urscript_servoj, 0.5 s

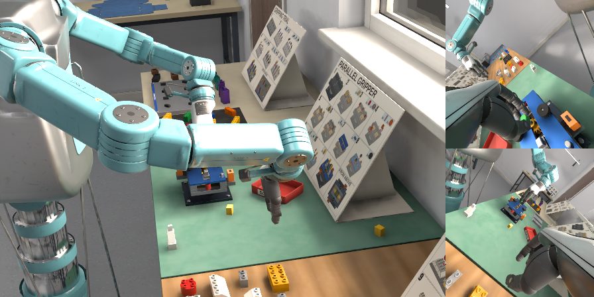R joints 71 48 -74 59 115 -75 -87, 524 -319 133, 0 0 -100, 2 100 0, 18, tips 15 24 124, 15 70 126, 6 43 74. L joints 59 32 -73 97 81 -56 -37, 423 33 107, 0 -4 -100, 0 100 -4, 6, tips 14 -34 124, 24 -56 125, 6 -56 125. Torso joints 333. Base. Camera 305 -1354 773, 11 90 -42, 99 -15 -6
servoj([1.2436, 0.8318, -1.2874, 1.0310, 2.0026, -1.3084, -1.5242]) # right
rq_move(207) # right
set_thumb([0.015, 0.024, 0.124]) # right
set_index([0.015, 0.070, 0.126]) # right
set_middle([0.006, 0.043, 0.074]) # right
servoj([1.0270, 0.5511, -1.2710, 1.6845, 1.4175, -0.9787, -0.6446]) # left
rq_move(238) # left
set_thumb([0.014, -0.034, 0.124]) # left
set_index([0.024, -0.056, 0.125]) # left
set_middle([0.006, -0.056, 0.125]) # left
set_torso([0.333])
set_base([0.000, 0.000, 0.0000])

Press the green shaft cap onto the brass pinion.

set_thumb([0.015, 0.023, 0.124]) # right
set_middle([0.006, 0.044, 0.074]) # right
servoj([1.0107, 0.5480, -1.2767, 1.6706, 1.4064, -0.9609, -0.6618]) # left
rq_move(255) # left
set_thumb([0.016, -0.051, 0.118]) # left
set_index([0.022, -0.047, 0.122]) # left
set_middle([0.005, -0.048, 0.121]) # left
set_base([0.000, 0.000, 0.0003])
